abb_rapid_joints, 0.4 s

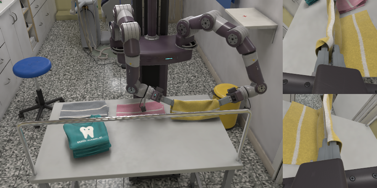R joints -8 41 48 91 -63 -71 -37, 424 55 884, 31 89 -34, 83 -7 56, 2. L joints 38 63 29 59 -127 -88 -12, 445 266 881, 9 -94 -33, -83 11 -55, 10. Torso joints 721. Base. Camera 1493 -202 1696, -82 7 -57, 9 100 -1
T_ROB_R: MoveAbsJ [-8.4,41.2,47.9,91.2,-62.5,-70.6,-36.8], vmax, fine, tool0;
T_ROB_R: g_MoveTo 2.0;
T_ROB_L: MoveAbsJ [38.2,63.1,28.6,59.0,-127.2,-87.7,-11.6], vmax, fine, tool0;
T_ROB_L: g_MoveTo 10.1;
Set_torso [720.5];
Set_base [0.0,0.0,0.0];

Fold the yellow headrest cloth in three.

T_ROB_R: MoveAbsJ [-10.7,38.4,52.4,94.5,-58.5,-70.8,-47.0], vmax, fine, tool0;
T_ROB_R: g_MoveTo 0.0;
T_ROB_L: MoveAbsJ [41.1,58.3,33.3,63.8,-129.9,-83.5,-21.8], vmax, fine, tool0;
T_ROB_L: g_MoveTo 6.0;
Set_base [0.0,0.2,0.0];
